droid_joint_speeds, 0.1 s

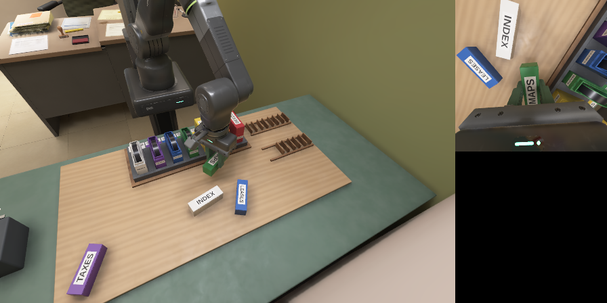R joints -14 47 86 0 47 72, 574 63 80, 0 0 -100, -85 -53 0, 31. Torso joints 459. Base. Camera 942 -89 575, -59 31 -75, 42 91 4

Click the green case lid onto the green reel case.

[0.02, -0.34, 0.00, 0.00, 0.42, -0.67, 0.81, 0.000, 0.000, 0.000, 0.00]
